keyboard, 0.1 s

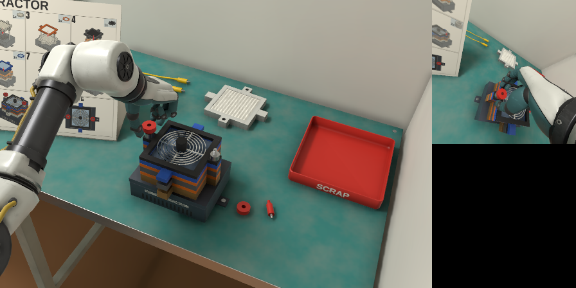R -98 585 669, -1 100 1, 56 0 83, 34, tips 15 22 125, 24 72 126, 6 71 125, -10 41 63, -22 39 58. Base. Camera 733, 4 69 73, 100 -6 0

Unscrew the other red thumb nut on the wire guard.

> e12 x1 thumb 0 3 0 index 0 -4 0 middle 1 -2 0 ring 0 0 2
